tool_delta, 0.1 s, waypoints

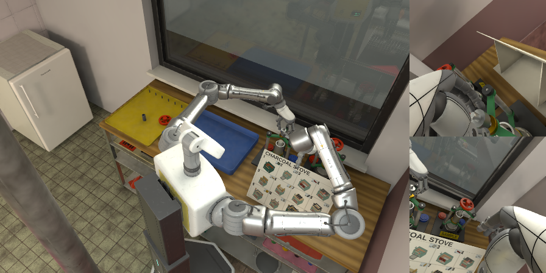R 434 1152 919, 0 100 0, 82 0 58, 104, tips 9 -10 133, 25 112 135, 6 113 135, -11 113 131. L 424 1342 1271, -1 100 2, -77 -2 64, 31, tips 15 -28 134, 26 -74 135, 7 -75 135, -11 -45 62. Base. Camera 2407, -1 74 67, 100 1 0

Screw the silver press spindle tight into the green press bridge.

R498501501500500500500t500500500m500500500r500500500 L501500500502501430501t500501500i500499500r500501508 B500500500
